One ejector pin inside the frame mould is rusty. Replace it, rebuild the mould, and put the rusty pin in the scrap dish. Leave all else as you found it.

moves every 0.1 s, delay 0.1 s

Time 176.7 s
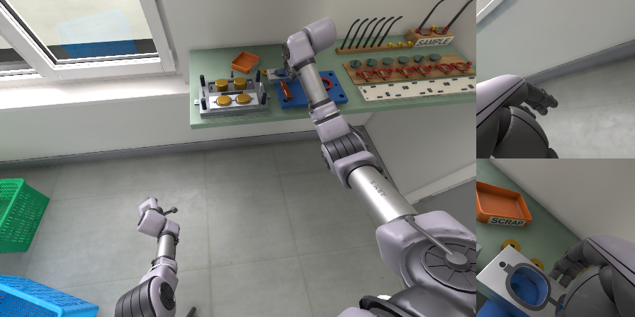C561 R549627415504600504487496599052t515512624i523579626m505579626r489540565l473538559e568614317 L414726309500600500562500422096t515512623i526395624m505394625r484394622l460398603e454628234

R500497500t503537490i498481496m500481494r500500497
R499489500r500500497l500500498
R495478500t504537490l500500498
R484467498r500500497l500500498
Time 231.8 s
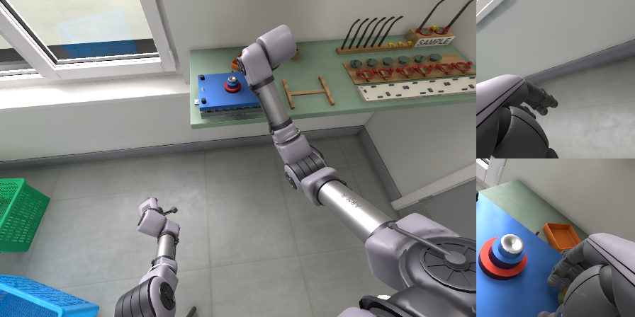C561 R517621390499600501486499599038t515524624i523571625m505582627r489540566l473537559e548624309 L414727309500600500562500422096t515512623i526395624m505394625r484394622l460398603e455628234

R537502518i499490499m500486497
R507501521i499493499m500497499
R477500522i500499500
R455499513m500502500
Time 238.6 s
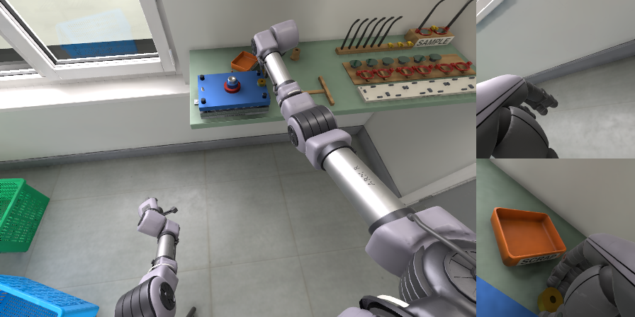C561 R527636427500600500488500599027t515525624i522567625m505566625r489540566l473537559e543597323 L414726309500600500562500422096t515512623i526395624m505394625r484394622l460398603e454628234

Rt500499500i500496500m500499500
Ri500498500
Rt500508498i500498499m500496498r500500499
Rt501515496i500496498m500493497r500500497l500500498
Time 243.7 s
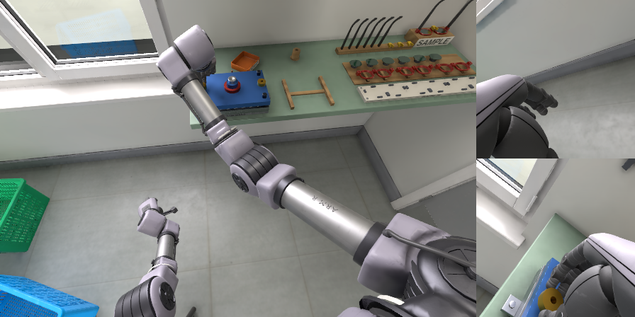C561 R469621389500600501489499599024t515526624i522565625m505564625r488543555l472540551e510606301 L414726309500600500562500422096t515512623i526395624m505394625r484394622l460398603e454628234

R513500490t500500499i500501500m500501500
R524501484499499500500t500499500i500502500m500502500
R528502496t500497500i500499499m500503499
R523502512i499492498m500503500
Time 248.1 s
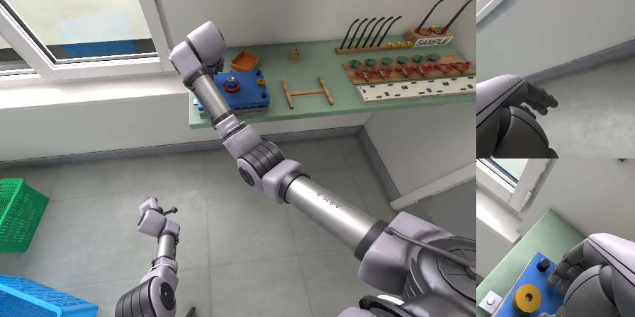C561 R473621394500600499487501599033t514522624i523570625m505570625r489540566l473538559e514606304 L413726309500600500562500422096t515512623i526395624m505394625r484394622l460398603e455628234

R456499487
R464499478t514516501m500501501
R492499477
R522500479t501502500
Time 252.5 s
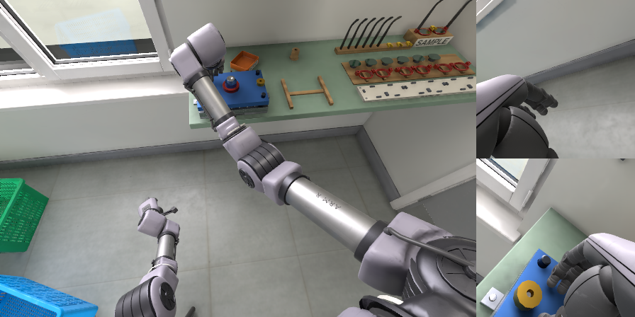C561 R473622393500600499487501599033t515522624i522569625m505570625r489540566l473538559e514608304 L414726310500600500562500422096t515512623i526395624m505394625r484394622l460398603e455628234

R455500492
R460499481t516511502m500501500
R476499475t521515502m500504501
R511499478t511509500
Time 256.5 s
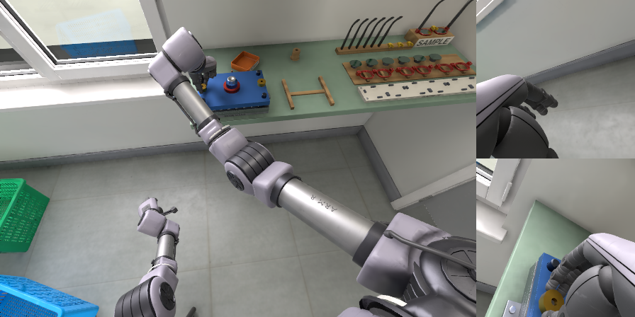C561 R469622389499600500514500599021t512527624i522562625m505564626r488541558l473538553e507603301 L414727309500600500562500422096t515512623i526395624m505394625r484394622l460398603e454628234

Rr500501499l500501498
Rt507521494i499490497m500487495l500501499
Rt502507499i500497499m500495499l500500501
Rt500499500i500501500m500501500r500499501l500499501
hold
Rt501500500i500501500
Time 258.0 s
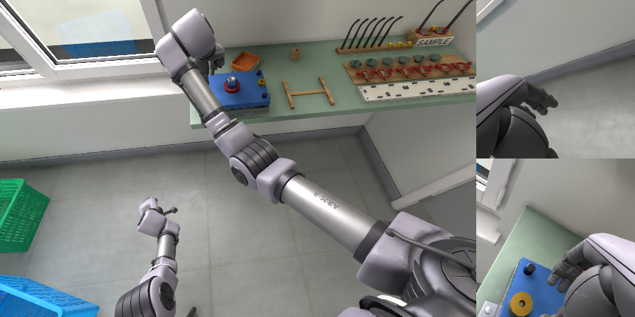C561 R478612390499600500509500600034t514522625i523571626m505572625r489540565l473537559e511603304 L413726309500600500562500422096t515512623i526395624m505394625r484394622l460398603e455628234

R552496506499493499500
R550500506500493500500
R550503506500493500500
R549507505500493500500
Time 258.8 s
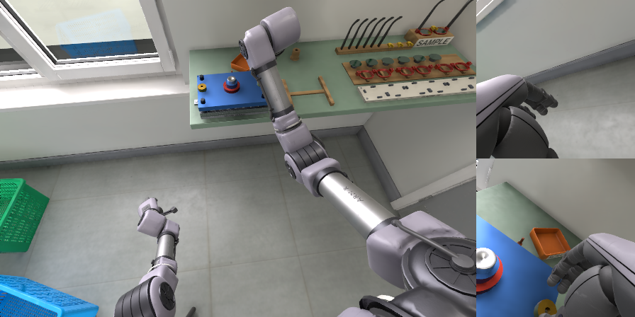C561 R519616395500600500488500599033t514523624i523571625m505571625r489540566l473537559e546618313 L414727309500600500562500422096t515512623i526395624m505394625r484394622l460398603e454627234

R501514500
R500508500
hold
hold
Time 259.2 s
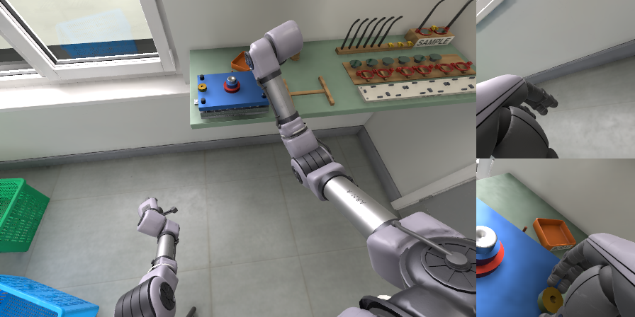C561 R520622395500600500487500599033t514523624i523571625m505571625r489540566l473537559e550621311 L414726309500600500562500422096t515512623i526395624m505394625r484394622l460398603e454628234

hold
R512500489
R524499481
R528500493
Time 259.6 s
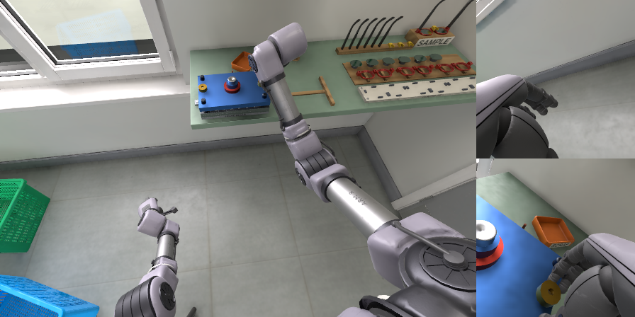C561 R524622392500600500487500599037t514523624i523577626m505571625r489540566l473537559e553623310 L413726310500600500562500422096t515512623i526395624m505394625r484394622l460398603e455628234

R524501510i499489499
R503500520
R479499523i500499500
R458500516
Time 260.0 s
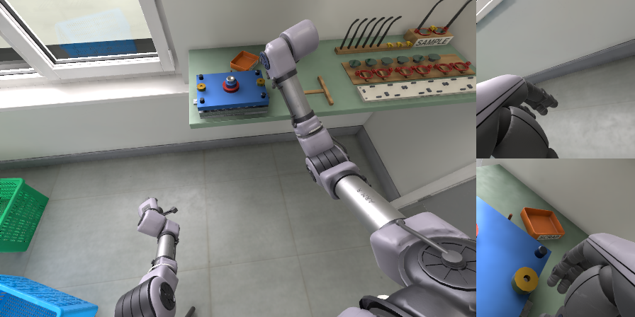C561 R529622397500600499487501599033t514523624i523570625m505571625r489540566l473537559e559621312 L414727309500600500562500422096t515512623i526395624m505394625r484394622l460398603e454628234

R450500506
R456501493t506504500
R464500485t513515500
R492499480501501500500t505508500
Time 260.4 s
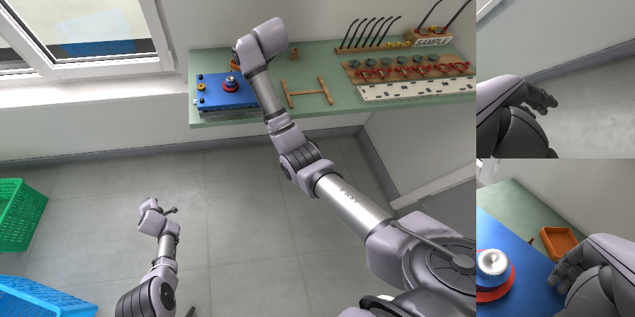C561 R511622397500600499487501599036t513519624i523570625m505570625r489540566l473537559e541618312 L414727309500600500562500422096t515512623i526395624m505394625r484394622l460398603e454628234

R522500478t501502500
R544502484
R550501494t499499500
R546501505
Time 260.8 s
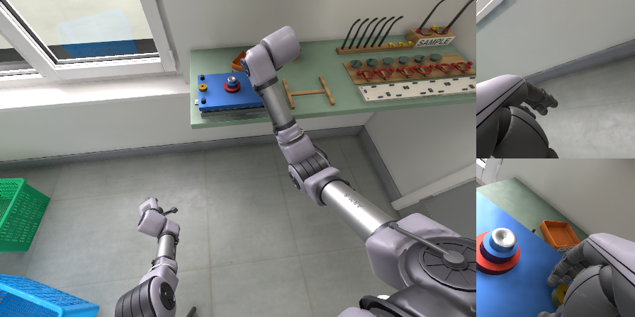C561 R520622391499600501487499599040t516524624i523575626m505583627r489540566l473537559e548624308 L413726309500600500562500422096t515512623i526395624m505394625r484394622l460398603e455628234

R536502512i499489499m500488497
R509501518i499490498m500497499
R479500522i500498500m500499500
R456499517i500501500m500502501
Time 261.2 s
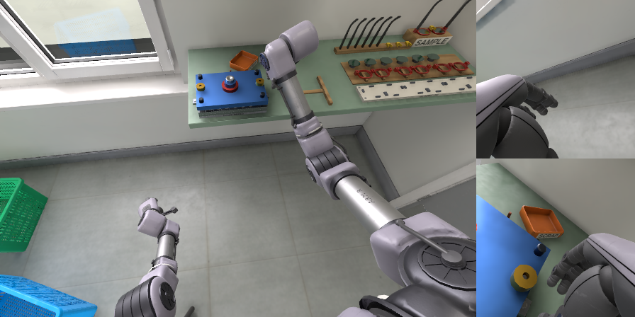C561 R529622397500600500488500599031t515523624i522569625m505569625r489540566l473537559e559622312 L414727309500600500562500422096t515512623i526395624m505394625r484394622l460398603e454627234

R449499507
R456500493m500501500
R462500482t517509501
R480500478t518515501
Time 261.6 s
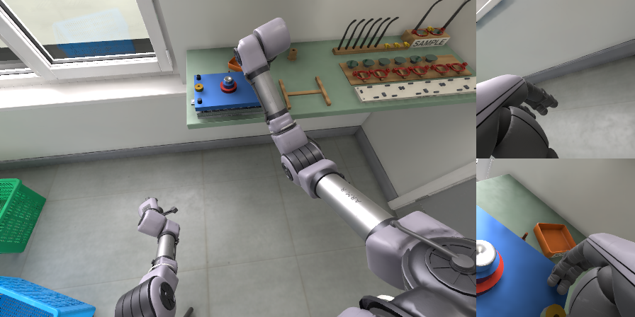C561 R512622398501600500487500599040t507515624i523571625m505570625r489540566l473537559e541618312 L415727309501600500562500422096t515512623i526395624m505394625r484394622l460398603e453627234

R514500478t506505500
R545500486t501500500
R555500494
R552500507t498498500
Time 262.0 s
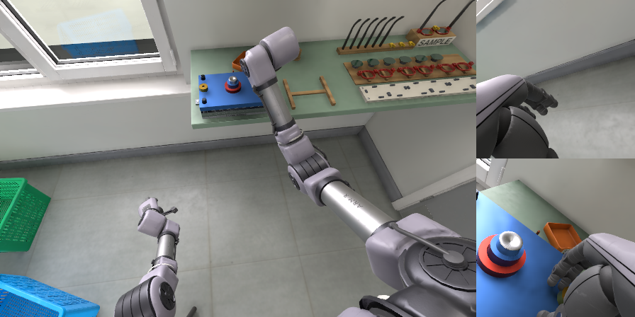C561 R517622390497600501485499599035t516524624i523571625m505577626r489540566l473537559e548624308 L413726309500600500562500422096t515512623i526395624m505394625r484394622l460398603e455628234

R555501519m500491498
R505499497500499500500t499498500i500502500 L525506502 B500500500
Ri500496499m500497499
R476502490m500501500
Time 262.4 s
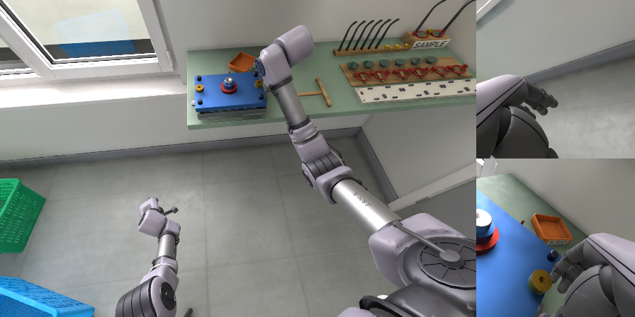C561 R523621391498600501482498598039t515522624i524583626m505570625r489540566l473537559e555624309 L417727310501600500562499422096t515512623i526395624m505394625r484394622l460398603e452627233

Ri499486499
Ri499486499
Ri499492499m500489498
Rm500487498
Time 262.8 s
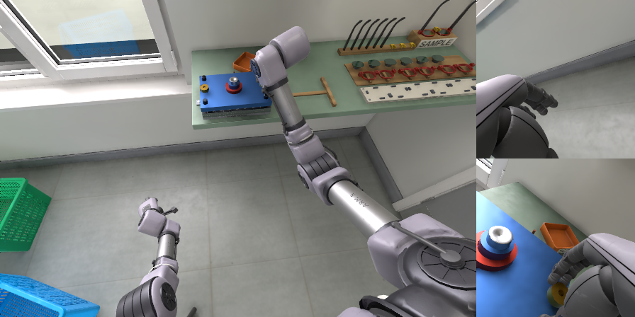C561 R520621390497600502483498598042t515521624i523573625m505582626r489540566l473537559e554625309 L414726310500600500562500422096t515512623i526395624m505394625r484394622l460398603e455628233

R501504497t500501501i500498500m500496499
R502505501498502499500t501504499i500497499m500495498
R504505505497504498500t501514497i499493499m500491497r500500498l500501498
R505505508498504497500t502523493i499488497m500487496r500500497l500500497
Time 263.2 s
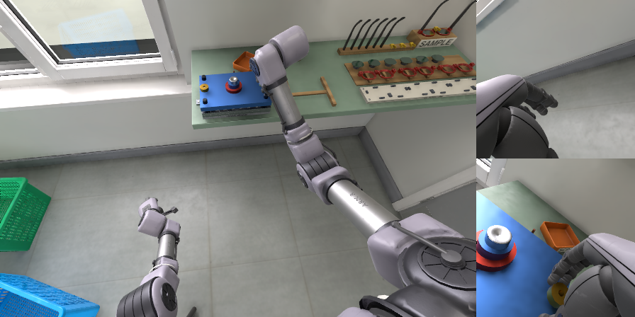C561 R521622391497600500484499599037t515524624i523572625m505580625r489540566l473537559e554624309 L414727309500600500562500422096t515512623i526395624m505394625r484394622l460398603e455628234

R505503509499503497500t502523493i499488497m500486497
Ri499489498m500489498r500500497l500500498
Rt499487503i500506501m500499502r500500503l500500503
Rt498484503i501507502m500500502
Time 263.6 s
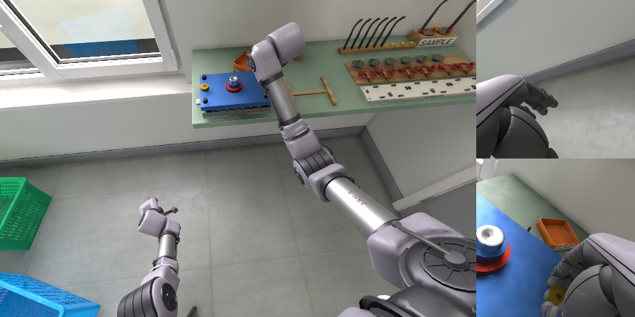C561 R521622394499600499487501599019t517534622i522566624m505571624r489540562l473538556e551622311 L414726309500600500562500422096t515512623i526395624m505394625r484394622l460398603e456628234

Rt497483503m500500502
R503501501t499504500i500498500m500498500r500500501
R502499504501501500500t502522495i499489498m500493498r500500497l500500498
R502499505t503534490i499484496m500489495
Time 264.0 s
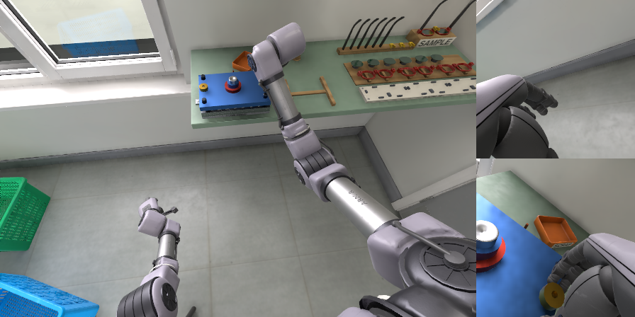C561 R522623394500600499488501599032t514523625i523571625m505570625r489540566l473537559e552622311 L414727309500600500562500422096t515512623i526395624m505394625r484394622l460398603e455628234

R502499503m500490496l500500497
Rt503527490i499487496m500493497r500500497l500500498
Ri499486496m500494498l500500498
Rr500500497l500500498 L500500502
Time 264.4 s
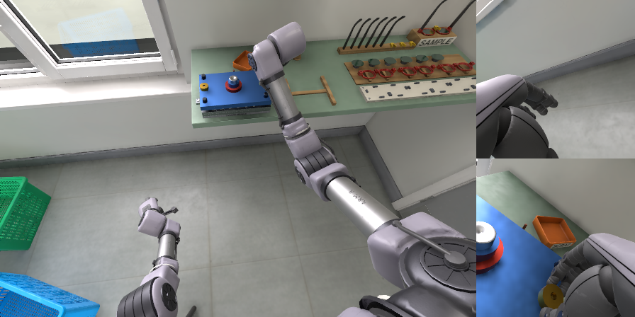C561 R523623395500600499488501599021t515529624i522567625m505564623r489540562l473537556e552622311 L414727309500600500562500422096t515512623i526395624m505394625r484394622l460398603e455628234

Rm500495499r500500497l500500498
Rl500500498
Rr500501497l500501498
hold
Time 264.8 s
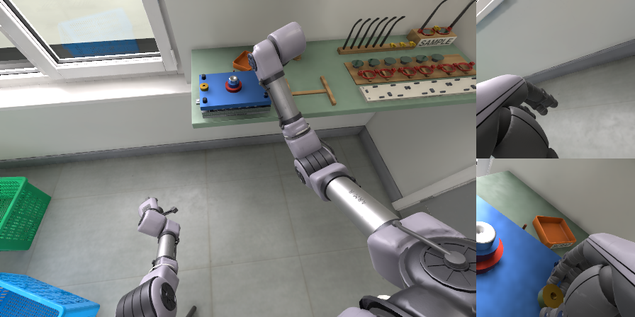C561 R523623395500600499488501599021t515530624i522567625m505564623r489540558l473537554e552622311 L414727309500600500562500422096t515512623i526395624m505394625r484394622l460398603e455628234

R501499503500503499500
R501499503501510499500r500501499l500501498
R501499503501517500500
R501499503500523500500
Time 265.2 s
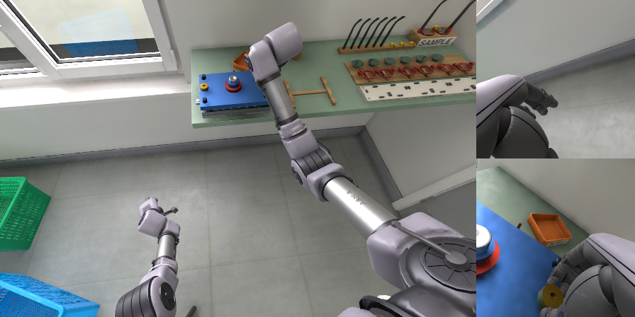C561 R523623395500600500499500600020t514530624i522567625m505563623r488541556l473539552e550622311 L414727309500600500562500422096t515512623i526395624m505394625r484394622l460398603e455628234

R501499503500527500500
R501498503501529499500t506527490r500501499l500501500
R501499503501528499500
R501499503501528499500
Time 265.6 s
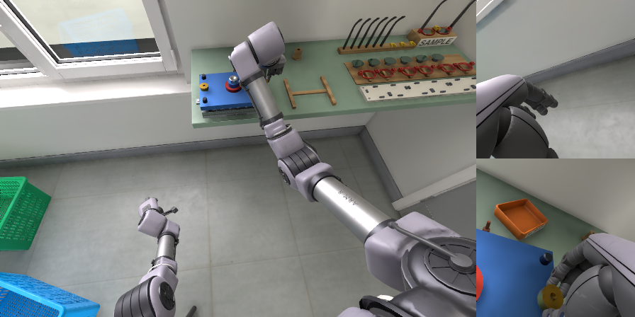C561 R523623395500600499537501593020t512530624i522566625m505563623r488542556l472540551e541620310 L414727309500600500562500422096t515512623i526395624m505394625r484394622l460398603e454627234

R502498503500528499500
R502498503500528499500
R502498503501524499500t508527490
R502498503501513500500
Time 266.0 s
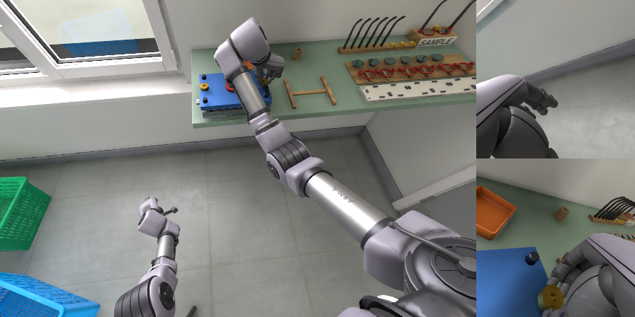C561 R522623395500600499571501570020t511530624i522566625m505563623r488543555l472540551e532614311 L414727309500600500562500422096t515512623i526395624m505394625r484394622l460398603e454627234

R502498503501504500500
Rt509527489
hold
R502498504t506517495i499493498m500498499
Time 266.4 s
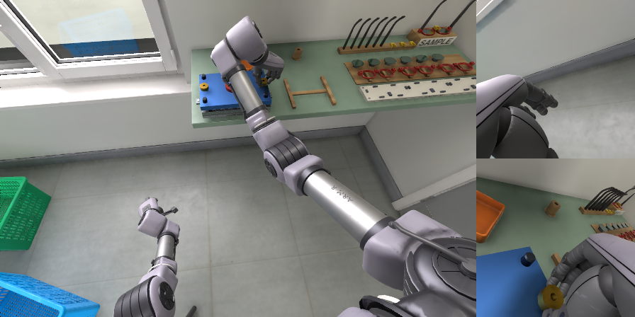C561 R522623395500600500576500565020t512530624i522566625m505563623r488543555l472540551e530612312 L414727309500600500562500422096t515512623i526395624m505394625r484394622l460398603e454627234

R501496505t501503500i500499500m500499500
R500495505t499500500i500501500m500501500
Rt500500499
R500497503500494500500t501501499i500502500m500502500
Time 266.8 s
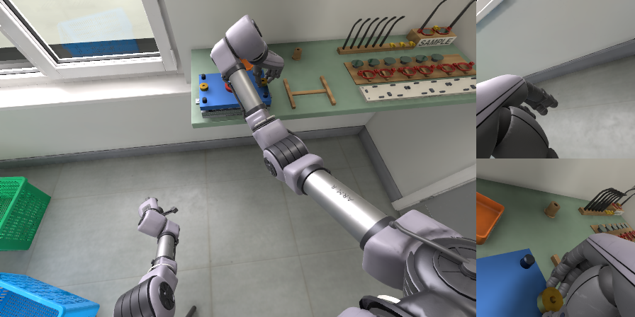C561 R522622396500600500576500565024t510526624i522566625m505563623r488543555l472540551e530611312 L414727309500600500562500422096t515512623i526395624m505394625r484394622l460398603e454627234

R500498502500478500500i500502500m500502500
R501500501500464500500t501500500i500504500m500505500
R501500500500459500500t503494500i501508500m500509501r500498504l500499503
R501499500500458500500t503494500r500497506l500499504
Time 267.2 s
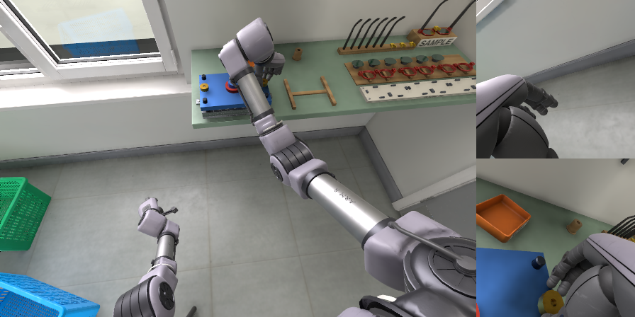C561 R522622396501600500547500589030t512523624i522569625m505567623r488543555l472540551e535616311 L414727309500600500562500422096t515512623i526395624m505394625r484394622l460398603e454627234

R501499500500459500500t503495500i500504501r500498508l500499504
R501500500500458501500t502498500m500502501l500499505
R500500500499458501500t500501500r500500505
R500500500499465501500l500499504
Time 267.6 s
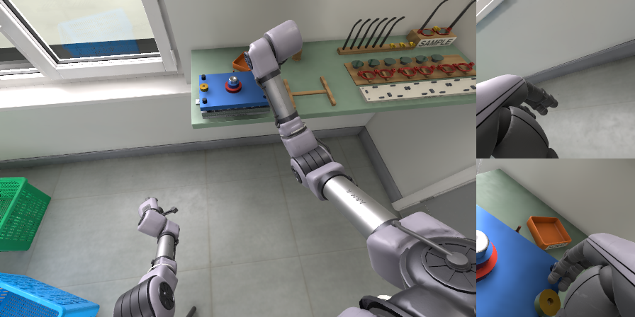C561 R522622396501600500486500599042t515518624i523575626m505574625r489540563l473538557e549621311 L414727309500600500562500422096t515512623i526395624m505394625r484394622l460398603e454627234

R500500500500480501500
hold
hold
hold
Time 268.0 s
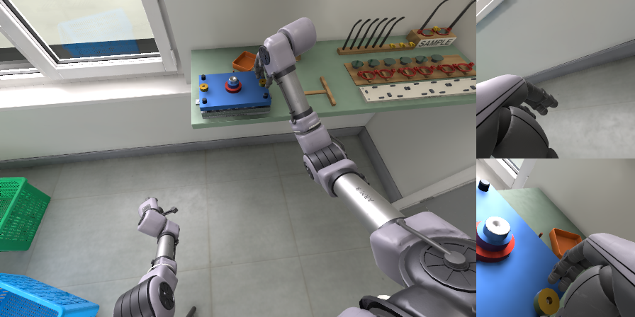C561 R522622396500600500461500592040t515519624i523574626m505574625r489540566l473538560e558620313 L414727309500600500562500422096t515512623i526395624m505394625r484394622l460398603e454627234

R500500500500501500500t500502500i500496499m500497500
Rt500504500i499494499m500495500
Rt500504500m500495500
Rt500504500i500496500m500495500
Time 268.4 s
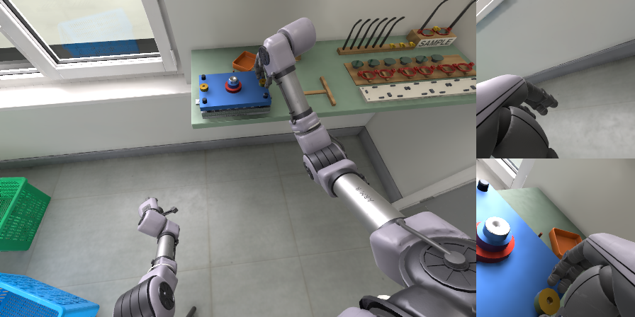C561 R522622396500600500462500593034t515522624i523570625m505571625r489540566l473538560e558620313 L414727309500600500562500422096t515512623i526395624m505394625r484394622l460398603e454627234

Rt500499500i500497500m500495500
Ri500497500m500495500
Ri500496500m500495500
Rm500495500
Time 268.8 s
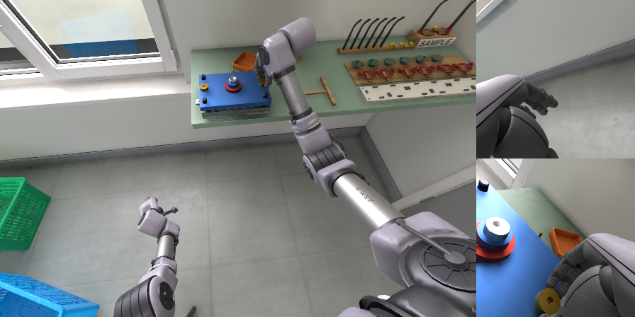C561 R522622396500600500462500593029t515522624i522566625m505565625r489540566l473538560e558620313 L414727309500600500562500422096t515512623i526395624m505394625r484394622l460398603e454627234

Ri500497500m500495500
Ri500496500m500495500
R500500500500501500500m500495500
R500500500500507500500t501510499i500497499m500496498r500500499l500500499
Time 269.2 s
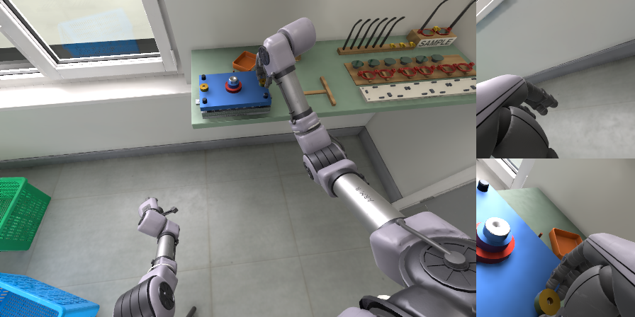C561 R522622396500600500462500593026t515521624i522563625m505560626r489540566l473538560e558620313 L414727309500600500562500422096t515512623i526395624m505394625r484394622l460398603e454627234

R500500499500515500500t502521495i499492497m500492495r500500497l500500497
R500500499500522500500t503530491i499488495m500488493
R500500500500526500500t503527491r500500497
R500500500500527500500t504528491i499486495m500485493r500500497l500500498
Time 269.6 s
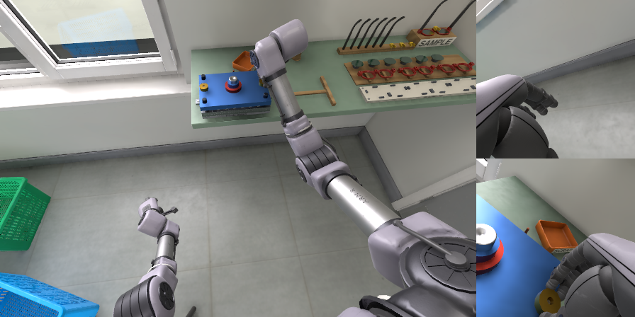C561 R522622396500600500487500599022t514525624i522562625m505559625r489540563l473538557e552621312 L414727309500600500562500422096t515512623i526395624m505394625r484394622l460398603e454627234

R499500500500527499500l500500498
R499499500500527499500m500486494r500500497l500500498
R498499501500527500500t505527491r500501497l500500498
R498500501500528500500
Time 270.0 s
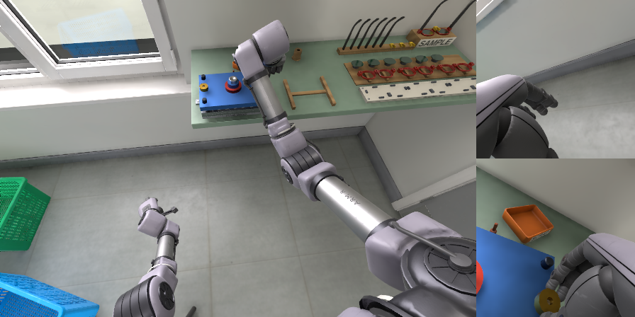C561 R523622396500600499528500596021t513525624i522562625m505559625r489540560l473538555e542620311 L414727309500600500562500422096t515512623i526395624m505394625r484394622l460398603e454627234

R498500501501528500500t506528491r500501497l500501498
R498499501501528500500
R498499501500525500500
R497499502500515500500r500501499l500501498
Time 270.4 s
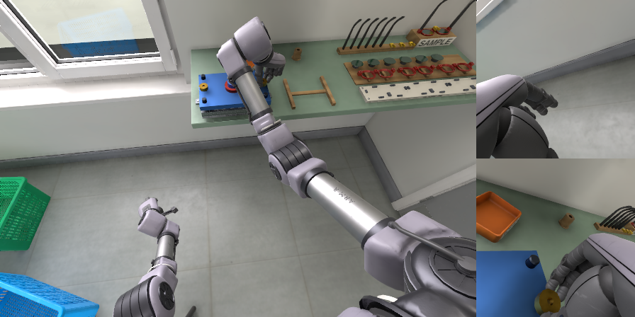C561 R523622396500600500565500576021t513525624i522562625m505559625r488541557l473539553e533615311 L414727309500600500562500422096t515512623i526395624m505394625r484394622l460398603e454627234

hold
R498499502500501500500
hold
R497500502t506521494i499490497m500490495r500501500l500501500
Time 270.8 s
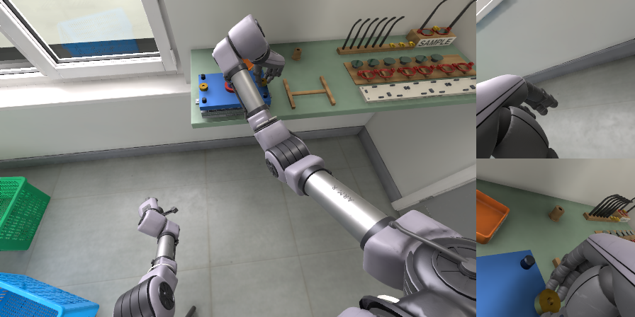C561 R523622396501600499571500570021t513525624i522562625m505559625r488542556l472539551e531612312 L414727309500600500562500422096t515512623i526395624m505394625r484394622l460398603e454627234

R496500501t502507499i500497499m500496499r500501500l500501500
R496501500t500499500i500501500m500501500r500499500l500499500
R496501500r500499500l500499500
R496501500500497500500t500499500
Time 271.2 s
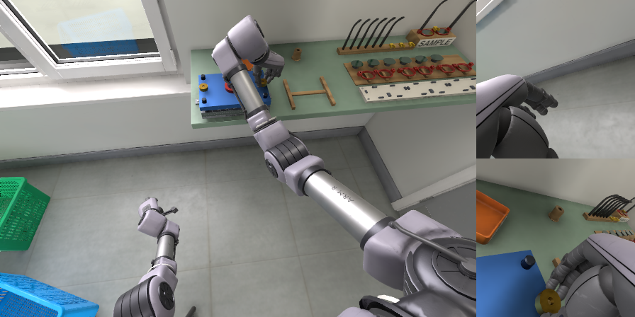C561 R522622395501600500572500570024t513523624i522564625m505561626r488542556l472540551e531612311 L414727309500600500562500422096t515512623i526395624m505394625r484394622l460398603e454627234

R497502500500483500500t500499500i500500499m500499499
R498502499500469501500t500497500i500502500m500501499
R499501499500462501500t501495500i501507500m500506499r500499503l500499503
R499500500500461501500t502494500i501512500m500513498r500499505l500499504
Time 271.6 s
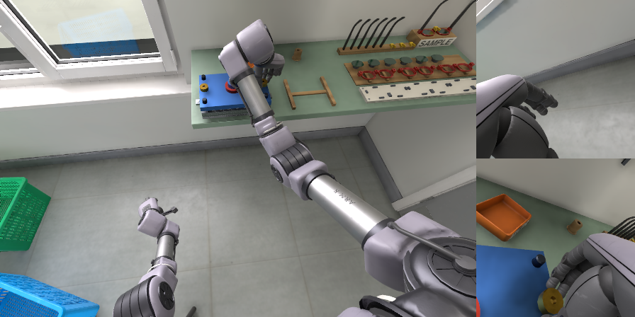C561 R522622395501600500546500589028t512522624i522566625m505564626r488542556l472539551e535617310 L414727309500600500562500422096t515512623i526395624m505394625r484394622l460398603e454627234

R500500500500461500500t502497500i501510500m500514498r500500507l500499505
R501500500500461500500t501500500i500504500m500508499r500499506l500499505
R501500500499461501500m500501501r500499505l500499504
R501499500499463501500m500497501l500500503
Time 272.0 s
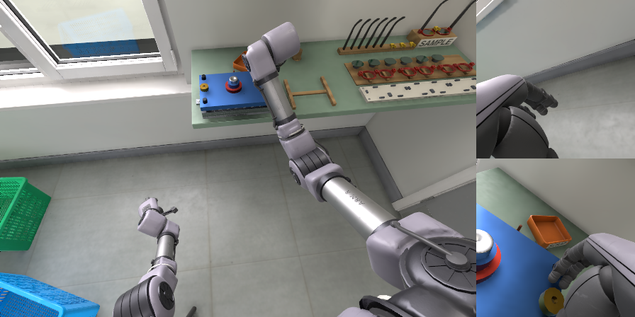C561 R522622395501600500489500599043t514518624i523576625m505577624r489541563l473538557e548622311 L414727309500600500562500422096t515512623i526395624m505394625r484394622l460398603e454627234

R501499500500477501500r500500502
R500499501
hold
hold
